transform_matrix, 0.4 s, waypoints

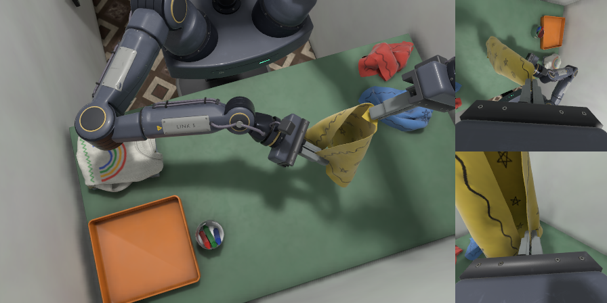R 544 65 227, 60 74 -31, 77 -63 0, 2. L 527 109 449, -10 -56 -82, -13 -81 57, 2. Base. Camera 653 -196 984, -24 7 -97, 29 96 0
right matrix: 0.197 0.773 0.603 0.544 0.237 -0.635 0.735 0.065 0.951 -0.002 -0.308 0.227; gripper: 0.002
left matrix: 0.986 -0.133 -0.099 0.527 -0.166 -0.808 -0.564 0.109 -0.005 0.573 -0.819 0.449; gripper: 0.002
base: 0.000 0.000 0.000

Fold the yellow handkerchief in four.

right matrix: 0.199 0.776 0.599 0.545 0.245 -0.631 0.736 0.064 0.949 0.001 -0.316 0.228; gripper: 0.003
left matrix: 0.985 -0.140 -0.098 0.527 -0.171 -0.810 -0.562 0.110 -0.001 0.570 -0.822 0.449; gripper: 0.003
